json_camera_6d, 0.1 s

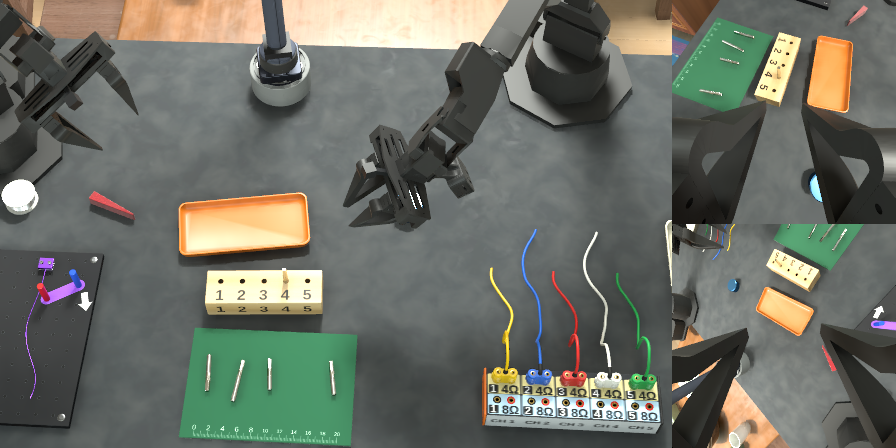R -299 -133 1501, 57 55 61, -72 69 5, 66. L 27 -16 1553, -62 54 57, -24 -82 52, 32. Camera 1475, -3 -53 -85
{"right": {"position": [-0.299, -0.133, 1.501], "rotation": [0.398, 0.468, -0.790, -0.719, 0.693, 0.048], "gripper": 0.066}, "left": {"position": [0.027, -0.016, 1.553], "rotation": [-0.749, -0.183, -0.637, -0.240, -0.821, 0.518], "gripper": 0.032}}

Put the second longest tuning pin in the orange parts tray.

{"right": {"position": [-0.299, -0.133, 1.501], "rotation": [0.398, 0.468, -0.789, -0.719, 0.693, 0.048], "gripper": 0.066}, "left": {"position": [0.003, 0.012, 1.560], "rotation": [-0.756, -0.240, -0.610, -0.155, -0.838, 0.523], "gripper": 0.026}}
